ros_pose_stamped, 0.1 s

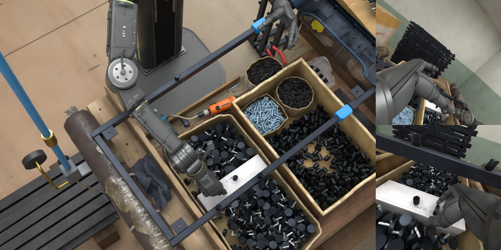R 695 -292 92, 4 42 -91, 99 -10 0, 21, tips 13 16 104, 13 63 105, 5 37 62, -8 34 55, -18 33 50. L 489 18 421, 36 -92 -16, -93 -36 -2, 81, tips 13 10 103, 18 -89 104, 3 -89 105, -11 -90 102, -24 -88 86. Camera 954 -660 1590, -30 25 -92, 58 82 3
right_pose: {position: {x: 0.6946, y: -0.2916, z: 0.0918}, orientation: {x: -0.725, y: -0.654, z: -0.159, w: 0.145}}
right_gripper: {position: 0.0212}
right_thumb: {thumb_x: 0.0127, thumb_y: 0.0160, thumb_z: 0.1041}
right_index: {index_x: 0.0126, index_y: 0.0632, index_z: 0.1053}
right_middle: {middle_x: 0.0054, middle_y: 0.0366, middle_z: 0.0622}
right_ring: {ring_x: -0.0081, ring_y: 0.0342, ring_z: 0.0551}
right_little: {little_x: -0.0177, little_y: 0.0331, little_z: 0.0498}
left_pose: {position: {x: 0.4894, y: 0.0177, z: 0.4206}, orientation: {x: 0.625, y: -0.435, z: 0.540, w: 0.359}}
left_gripper: {position: 0.0806}
left_thumb: {thumb_x: 0.0126, thumb_y: 0.0103, thumb_z: 0.1033}
left_index: {index_x: 0.0178, index_y: -0.0890, index_z: 0.1043}
left_middle: {middle_x: 0.0033, middle_y: -0.0895, middle_z: 0.1053}
left_ring: {ring_x: -0.0106, ring_y: -0.0901, ring_z: 0.1021}
left_little: {little_x: -0.0236, little_y: -0.0879, little_z: 0.0857}

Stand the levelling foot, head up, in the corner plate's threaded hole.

right_pose: {position: {x: 0.6948, y: -0.2904, z: 0.0926}, orientation: {x: -0.739, y: -0.667, z: -0.075, w: 0.066}}
right_gripper: {position: 0.0215}
right_thumb: {thumb_x: 0.0128, thumb_y: 0.0158, thumb_z: 0.1041}
right_middle: {middle_x: 0.0054, middle_y: 0.0366, middle_z: 0.0623}
right_ring: {ring_x: -0.0081, ring_y: 0.0342, ring_z: 0.0547}
right_little: {little_x: -0.0174, little_y: 0.0330, little_z: 0.0505}
left_pose: {position: {x: 0.4894, y: 0.0179, z: 0.4206}, orientation: {x: 0.625, y: -0.435, z: 0.540, w: 0.359}}
